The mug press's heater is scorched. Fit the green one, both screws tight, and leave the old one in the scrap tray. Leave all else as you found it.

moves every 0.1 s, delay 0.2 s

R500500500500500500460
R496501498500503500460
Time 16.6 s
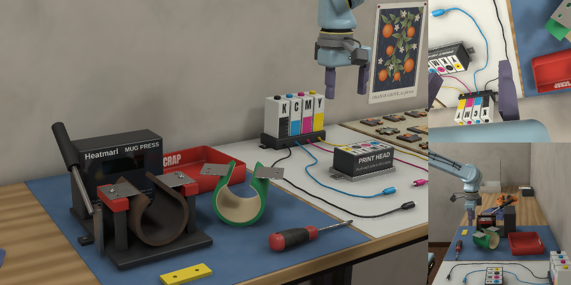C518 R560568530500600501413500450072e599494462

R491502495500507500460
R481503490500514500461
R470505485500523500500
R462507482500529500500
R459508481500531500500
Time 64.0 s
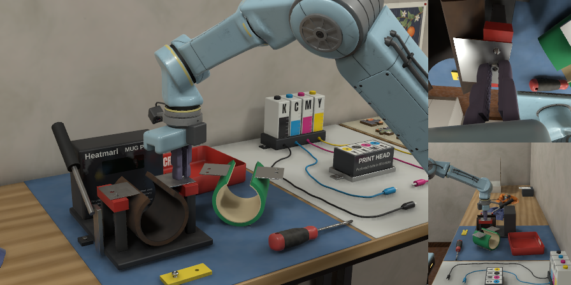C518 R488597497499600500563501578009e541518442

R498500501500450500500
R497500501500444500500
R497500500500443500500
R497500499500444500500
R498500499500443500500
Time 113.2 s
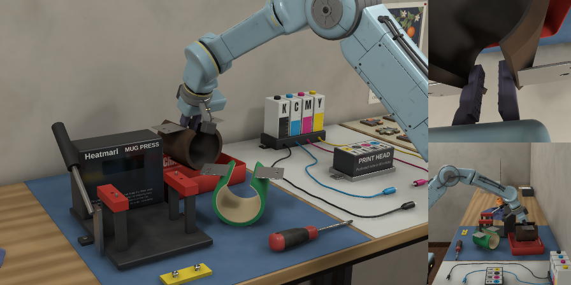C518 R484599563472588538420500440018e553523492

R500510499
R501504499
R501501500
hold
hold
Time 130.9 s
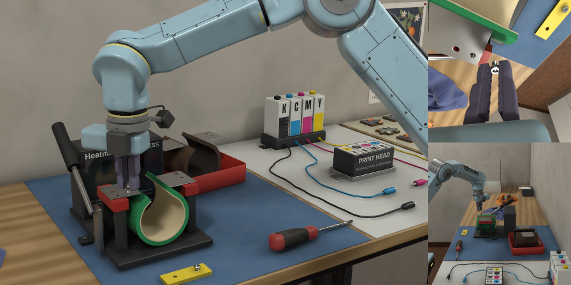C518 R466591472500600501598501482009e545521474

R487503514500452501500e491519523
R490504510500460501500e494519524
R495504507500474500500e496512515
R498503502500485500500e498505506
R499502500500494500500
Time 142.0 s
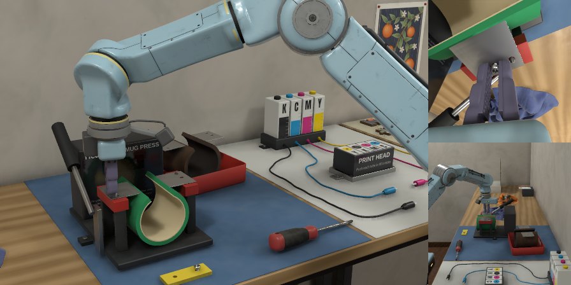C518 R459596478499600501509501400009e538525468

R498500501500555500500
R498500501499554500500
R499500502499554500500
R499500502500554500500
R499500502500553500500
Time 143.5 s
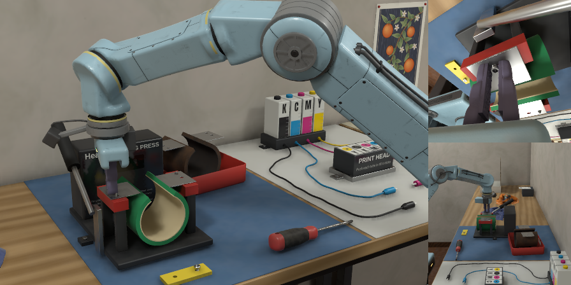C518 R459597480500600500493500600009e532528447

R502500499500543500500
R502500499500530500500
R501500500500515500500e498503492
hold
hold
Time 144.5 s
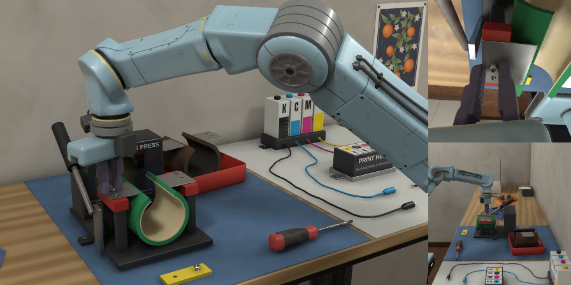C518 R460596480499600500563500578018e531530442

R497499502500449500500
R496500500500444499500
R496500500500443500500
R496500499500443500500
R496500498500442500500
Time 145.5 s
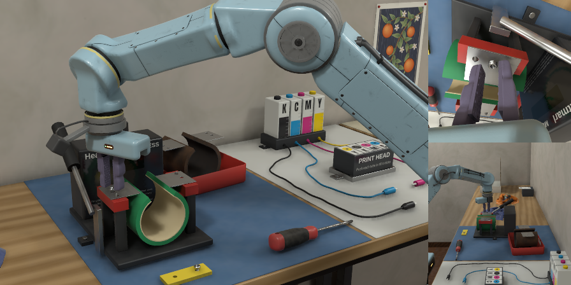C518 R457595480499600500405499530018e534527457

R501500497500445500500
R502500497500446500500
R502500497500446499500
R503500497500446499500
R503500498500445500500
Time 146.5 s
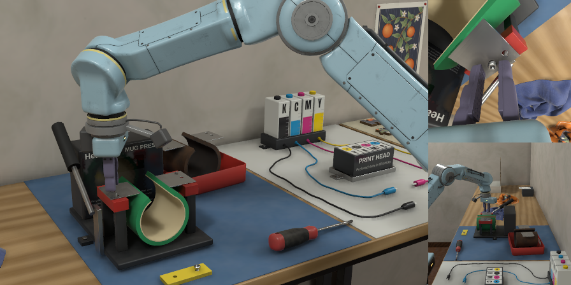C518 R459595477499600501520501402018e538525470

R503500502500449500500
R502500503500449500500
R501500503500449500500
R501500504500449500500
R500500504500448500500
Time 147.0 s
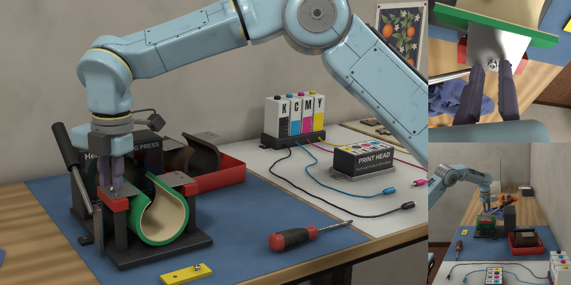C518 R461595478499600501593501465018e540526477

R499500504500448500500
R499502503500449500500
R498503503500449500500
R498504503500456499500
R498504501500465499500
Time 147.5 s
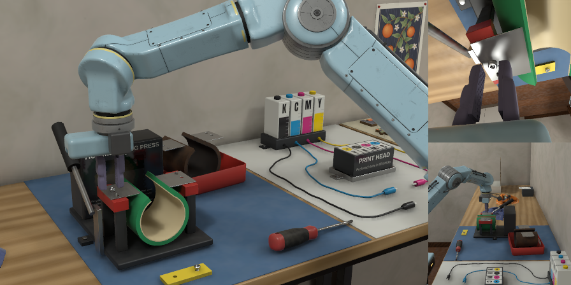C518 R460595480499600501581500558018e541528483

R499503500499479500500
R499501499499492500482
R499500498
R499500498500500500500
hold
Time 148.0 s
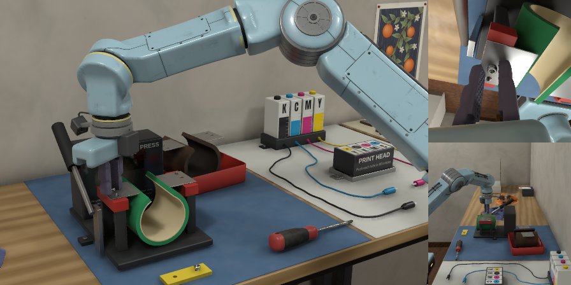C518 R460596481499600500548500587013e540530484

hold
R500500500500509500500
R501500500500521500500
R501500499501534500500
R502500499501545500500
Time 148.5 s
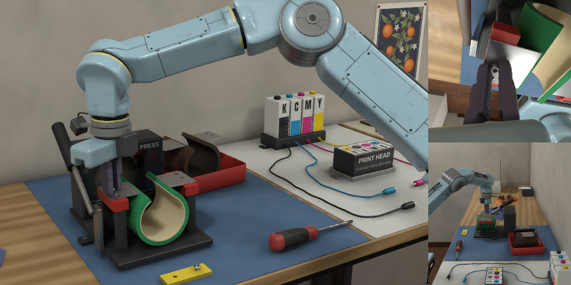C518 R459596480499600500557501582009e540530484

R501500498500550500500
R501500498500551500500
R501500498500552500500
R500500498500552500500
R500500498500552500500
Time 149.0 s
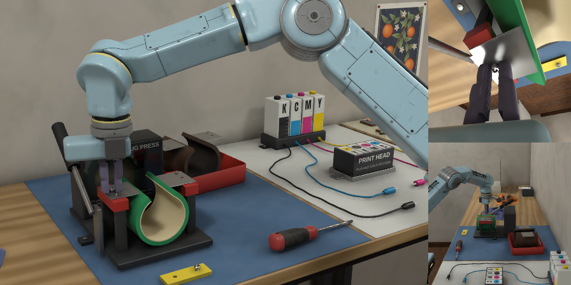C518 R460596479499600500600501510009e540527478

R500500498500552500500
R499500498500551499500
R499500498500553499500
R499500499500554500500
R498500499500553500500
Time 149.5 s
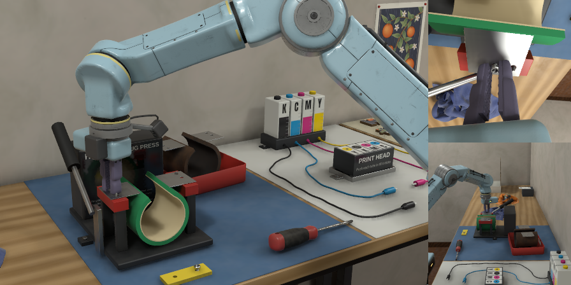C518 R459597478499600500562500422009e538525472

R498500500500554499500
R498500500500555499500
R498500500500554500500
R498500501500554500500
R499500501500554499500
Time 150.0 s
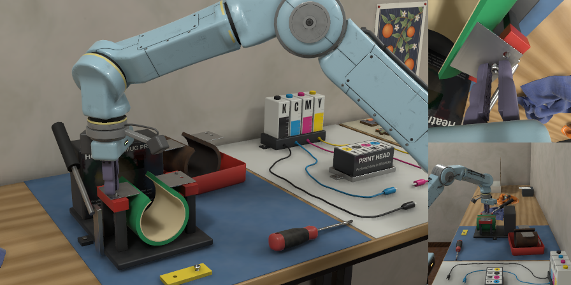C518 R458597478499600500466500406009e536525465

R499500501500553499500
R499500502500554500500
R500500502500554500500
R500500502500556500500
R501500502500557500500
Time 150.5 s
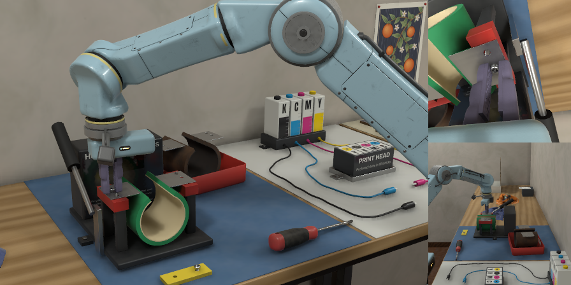C518 R458597479499600500402499481009e534526458

R501500502500556500500
R502500502500557500500e498501490
R502500502500556500500
R502500501500556500500
R503500501500558500500
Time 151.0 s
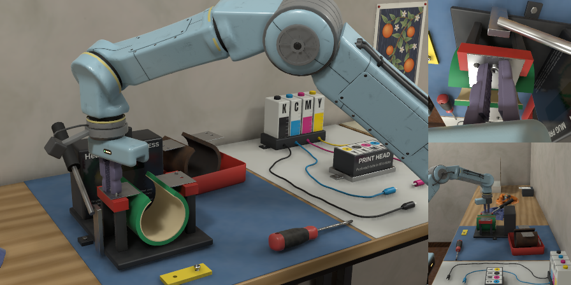C518 R458597480499600500436500577009e532527452

R503500500500557500500
R503500500500557500500
R502500499500550500500
R502500499500540500500
R501500500500527500500
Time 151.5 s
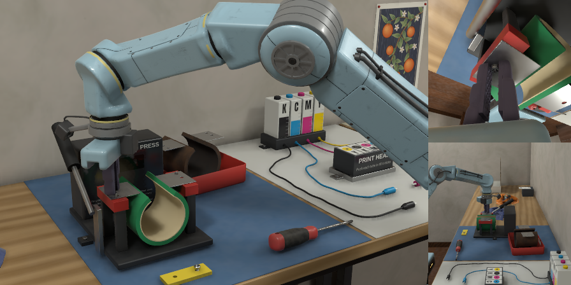C518 R459597480499600500538500593009e530530443

R501500500500512500500
hold
hold
R501498501500500500510
R502497502500498500508
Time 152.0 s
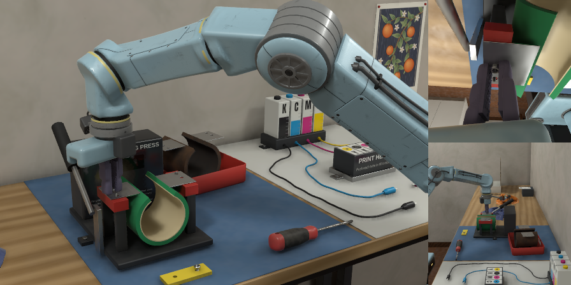C518 R460597480499600500566501575009e530530441

R501495503500488500500
R499496502500475500500
R498498501500460500500
R497499501500448500500
R496500500500445500500
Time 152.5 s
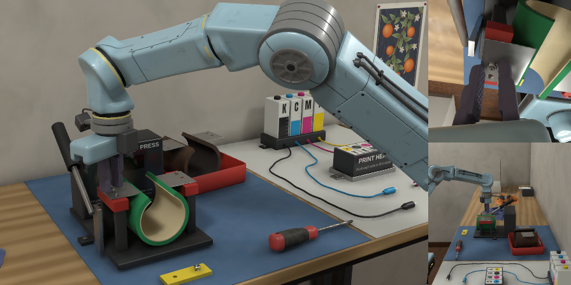C518 R460595481499600500543500590017e531529445

R496500499500444500500
R496499499500443500500
R496500499500443500500
R497500497500443500500
R498500496500444500500
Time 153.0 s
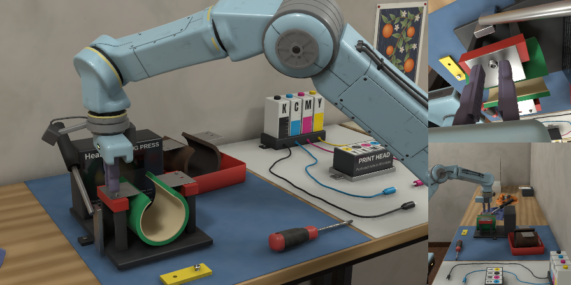C518 R458595481499600500442499581017e533527453

R499500497500444500500
R499500497500443500500
R500500496500445500500
R501500496500445500500
R502500497501446500500
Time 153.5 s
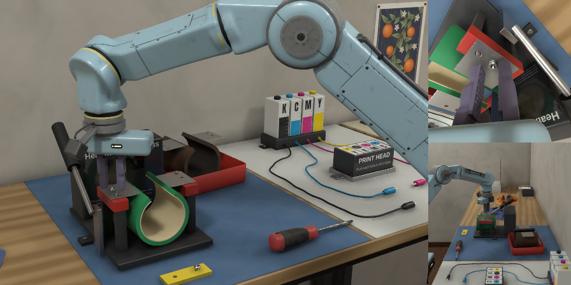C518 R457595479499600500401499488017e535526460

R502500497501446500500
R503500497500446500500
R503500499500447500500
R504500499500446500500
R504500499500445500500
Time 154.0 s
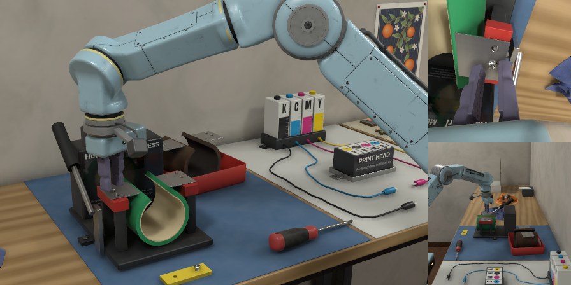C518 R458595477499600500459500409017e537525466

R504500501500447500500
R503500502500447500500
R503501502500446500500
R503501502500447500500
R502500503500448500500
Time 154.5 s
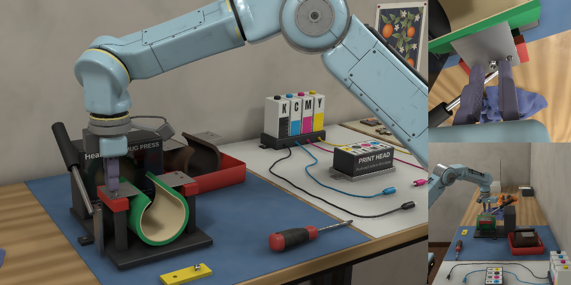C518 R460595478499600500557501418017e539525473

R501500503500448500500
R501500504500449500500
R500499504500448500500
R499500504500448500500
R499502503500448500500
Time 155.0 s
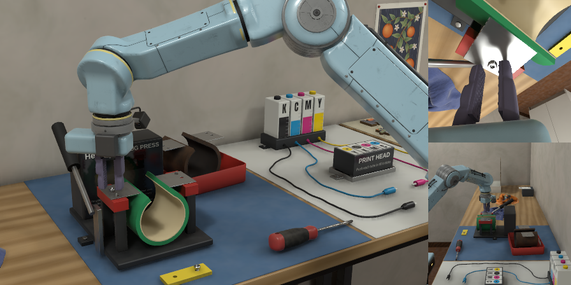C518 R461595479500600500600500502017e540527479

R498503503500448500500
R498503502500455500500
R498503501500466500500
R499502500500478500500
R499501499500491500482
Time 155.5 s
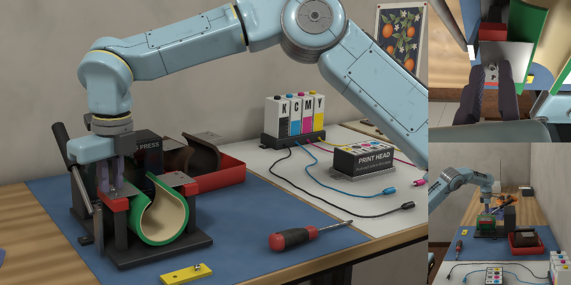C518 R460596481499600501560500580017e540530484

hold
hold
R500500500
R500500500500501500500
R500500500500509500500
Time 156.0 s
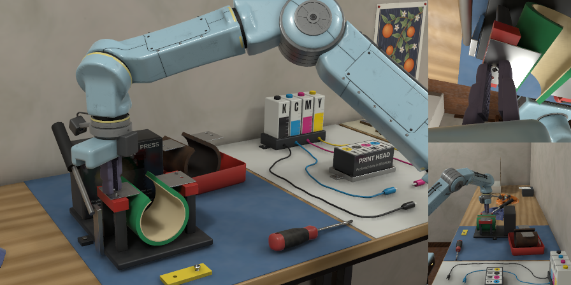C518 R459596480499600501548500588010e540530484

R501500500500521500500
R501500499500534500500
R502500499500545500500
R501500499500550500500
R501500498500552500500
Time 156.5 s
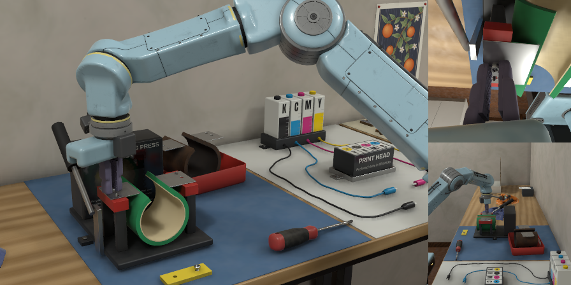C518 R460596480499600501578500563009e540529482

R501500498500551500500
R500500498500552500500
R500500498500551500500
R500500498500551500500
R499500498500552499500
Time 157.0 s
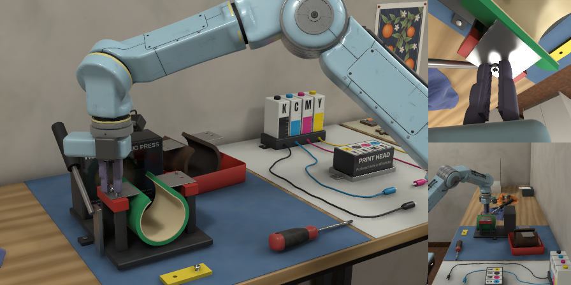C518 R460596479499600500596501471009e539526476

R499500499500553499500
R499500499500553499500
R499500499501553500500
R498500500501554499500
R498500500500555499500
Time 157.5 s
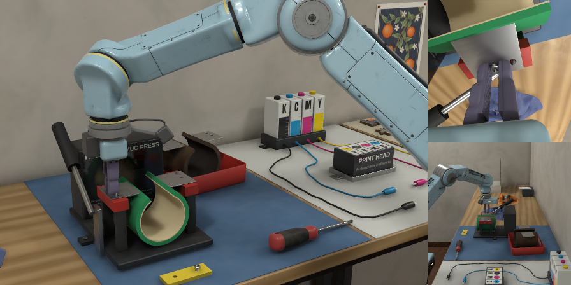C518 R459596478499600500527500404009e538525469

R498500500500555500500
R499500501500554500500
R499500501500554500500
R499500502500555500500
R499500502500554500500
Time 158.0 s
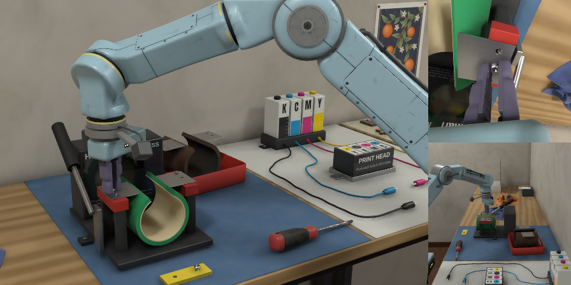C518 R458597478499600500431499428009e536525462

R500500502499554500500
R500500502499556500500e497502492
R501500502500556500500
R501500502500557500500
R502500502500557500500
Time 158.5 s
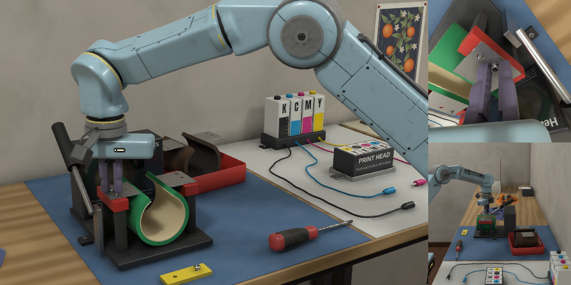C518 R458597479499600500403499523009e534526456

R502500502500557500500
R502500501500557500500
R503500501500557500500
R503500500500556500500
R503500500500557500500
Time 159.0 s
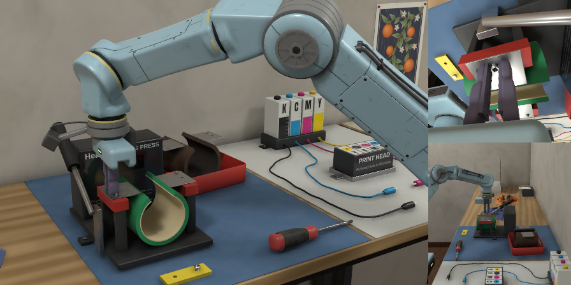C518 R459597480499600500475500597009e532528448

R502499499500552500500
R502499499500541500500
R501499500500526500500
R501499500501511500500
hold
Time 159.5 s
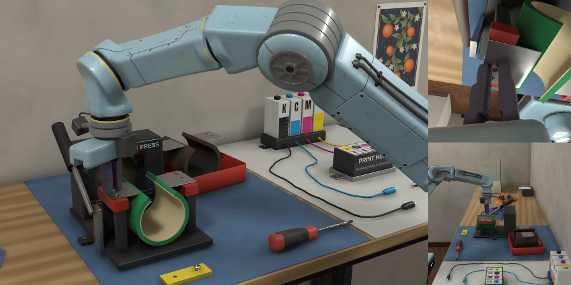C518 R460597480500600500561501579009e530531441

R501499500500500500500
hold
R501499501500500500510
R501498502500500500508
R502496502500495500500
R500497502500483500500
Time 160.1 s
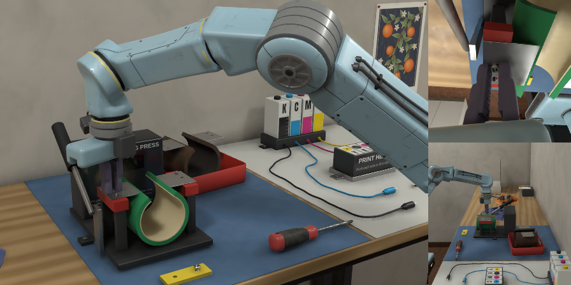C518 R460597480499600500566500575012e530530441

R499497502500469500500
R497499501500455500500
R496500500500446499500
R496500500500444499500
R496499500499443500500
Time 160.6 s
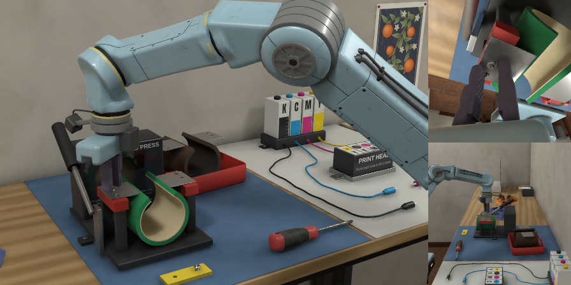C518 R459595481499600500517500599018e532528447

R497499499499443500500
R497500498500443500500
R497501497500444500500
R498500496500444500500
R499500496500443500500
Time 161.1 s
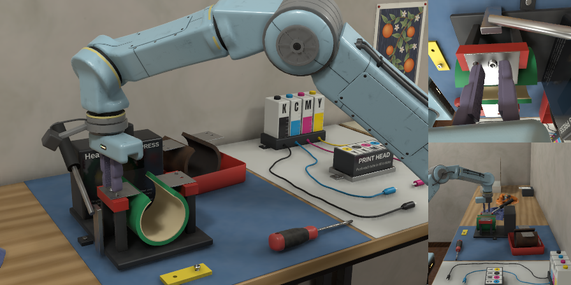C518 R457595480499600500421499561018e533527455

R500500496500443500500
R500500497500443500500
R501500496500443500500
R502500496500445500500
R503500497500446500500
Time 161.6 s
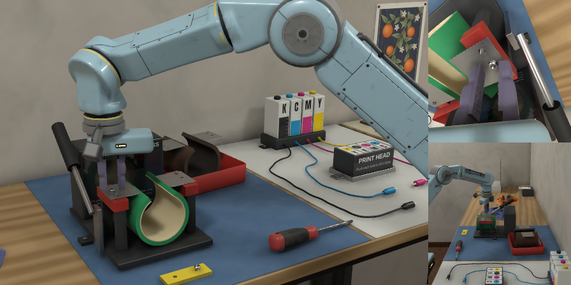C518 R457595478499600500409499458018e535526462

R503500498500446500500
R503500499500446500500
R504501499500446500500
R504500500500447500500
R503500501500446500500
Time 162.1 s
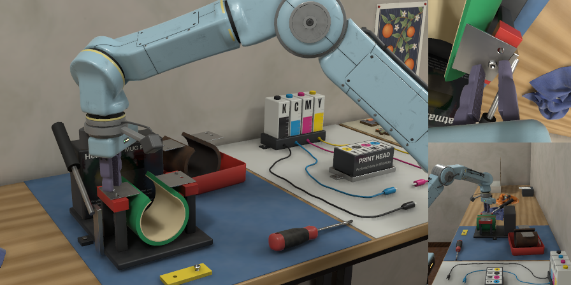C518 R459595477499600500489500401018e538525468

R503500502500446500500
R503500502500447500500
R503500502500447500500
R502500503500448500500
R501500504500448500500
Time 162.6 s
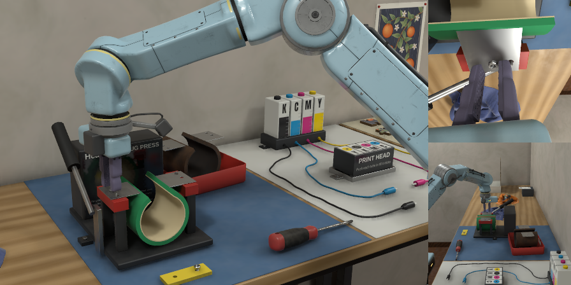C518 R460595478500600500579501438018e540525475

R500500504500449500500
R500500504499449500500
R499500503499448500500
R498502503500448500500
R498503503500451500500
